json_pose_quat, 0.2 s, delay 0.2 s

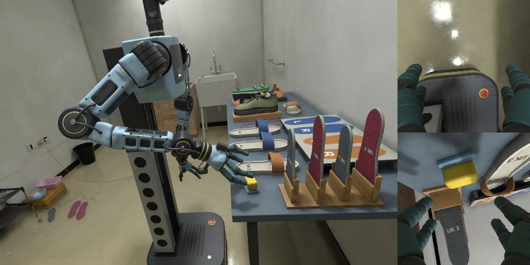R 341 -294 897, 83 15 -53, -3 97 23, 84, tips 19 -50 131, 19 50 131, -19 50 131, -19 -50 131. L 13 275 497, 16 24 -96, 99 -7 15, 112, tips 19 66 131, 19 -66 131, -19 -66 131, -19 66 131. Base. Camera 309 -915 1281, -15 92 -37, 98 11 -14
{"right": {"position": [0.341, -0.294, 0.897], "rotation": [0.470, 0.042, 0.875, 0.107], "gripper": 0.084, "thumb": [0.019, -0.050, 0.131], "index": [0.019, 0.050, 0.131], "middle": [-0.019, 0.050, 0.131], "ring": [-0.019, -0.050, 0.131]}, "left": {"position": [0.013, 0.275, 0.497], "rotation": [0.034, -0.718, -0.680, -0.143], "gripper": 0.112, "thumb": [0.019, 0.066, 0.131], "index": [0.019, -0.066, 0.131], "middle": [-0.019, -0.066, 0.131], "ring": [-0.019, 0.066, 0.131]}, "base": [0.000, 0.000, 0.000]}

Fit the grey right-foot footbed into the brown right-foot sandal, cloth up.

{"right": {"position": [0.363, -0.306, 0.942], "rotation": [0.481, 0.339, 0.761, 0.272], "thumb": [0.019, -0.051, 0.131], "ring": [-0.019, -0.051, 0.131]}, "left": {"position": [0.014, 0.275, 0.496], "rotation": [0.034, -0.718, -0.680, -0.142]}}
